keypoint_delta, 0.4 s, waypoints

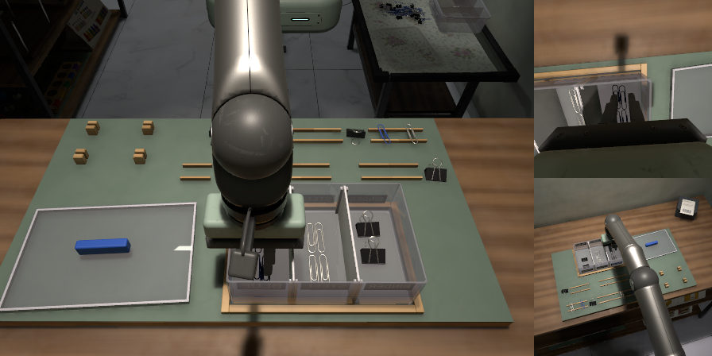R -16 478 247, -1 100 -6, -100 0 0, 18. Camera 519, 0 77 64, 100 0 0

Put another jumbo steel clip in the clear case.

R503438525506501499492501500
